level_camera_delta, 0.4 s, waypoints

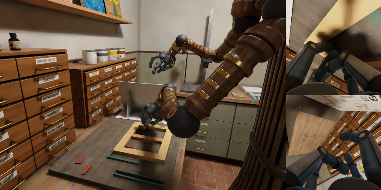R 107 216 1299, -52 79 33, -67 -61 42, 6, tips 0 34 122, 35 0 179, 0 60 179, -35 0 179. L 23 509 991, -45 88 14, 84 47 -26, 0, tips 0 -33 118, 13 0 176, 0 4 157, -13 1 177. Base. Camera 1423, 1 29 96, 100 -2 0

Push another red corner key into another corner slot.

R500500499500500500501t500500500i500501499m500500500r499501500 L500504500500500500500t500499504i485500490m500510492r516500490 B501500500
